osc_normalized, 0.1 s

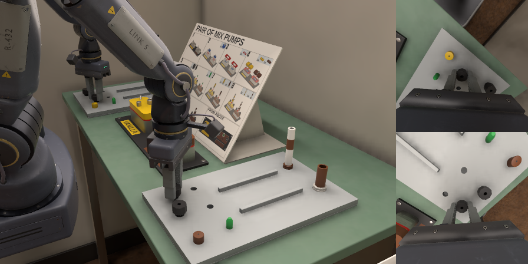R 330 -293 21, 0 0 -100, -71 -71 1, 27. L 331 338 21, -1 0 -100, -56 83 1, 25. Base. Camera 83 -877 439, 42 80 -42, 88 -47 -1

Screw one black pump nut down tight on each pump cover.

[0.000, 0.002, 0.009, 0.000, 0.003, 0.006, 1.00, 0.002, -0.003, 0.009, 0.000, 0.000, 0.000, 1.00, 0.000, 0.000, 0.000]
